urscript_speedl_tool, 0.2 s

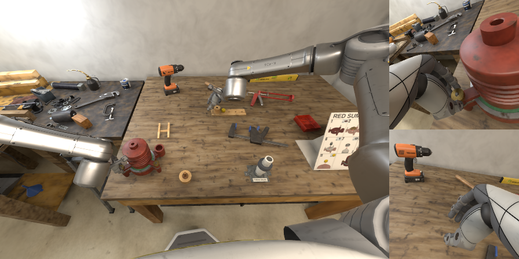R 82 488 593, -41 91 10, 23 0 97, 31, tips 15 27 134, 25 74 136, 7 74 135, -11 43 71. L -341 606 291, 12 99 10, 67 -1 -74, 17, tips 16 -32 134, 25 -69 136, 5 -62 134, -11 -46 60. Base. Camera 691, 0 76 65, 100 0 0

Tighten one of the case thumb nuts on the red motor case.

speedl(in_tool([0.000, 0.000, 0.000, 0.00, 0.00, 0.00]), a=5) # right
rq_move(178) # right
set_thumb([0.000, 0.000, 0.000]) # right
set_index([0.000, 0.000, 0.000]) # right
set_middle([0.000, 0.000, 0.000]) # right
set_ring([0.000, 0.000, 0.000]) # right
speedl(in_tool([0.000, 0.002, -0.003, 0.00, 0.00, 0.82]), a=5) # left
rq_move(254) # left
set_thumb([0.000, 0.000, 0.000]) # left
set_index([0.004, 0.006, -0.004]) # left
set_middle([0.000, -0.006, -0.002]) # left
set_ring([0.000, 0.000, 0.000]) # left
set_base([0.000, 0.000, 0.00])
